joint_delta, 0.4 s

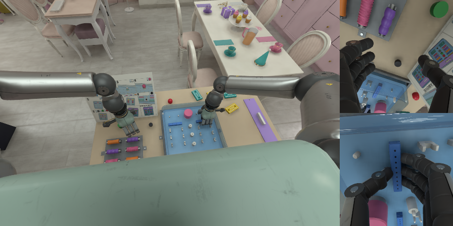R joints 67 49 -102 101 -64 -18 -42, 423 -264 48, -4 1 -100, -100 -2 4, 9, tips 0 -14 144, 23 14 146, 0 13 146, -23 13 146. L joints 86 39 -111 120 -71 -14 10, 396 172 153, 0 0 -100, 94 35 0, 71, tips 0 45 145, 23 -43 146, 0 -43 147, -23 -43 147. Torso joints 853. Base. Camera 117 -8 781, 46 -6 -88, -12 -99 0

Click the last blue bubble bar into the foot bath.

R502505502511496497506491t500525486i500485494m500484494r500484494 L501502500505499499503501t500500500i500500500m500500500r500500500 B500500500
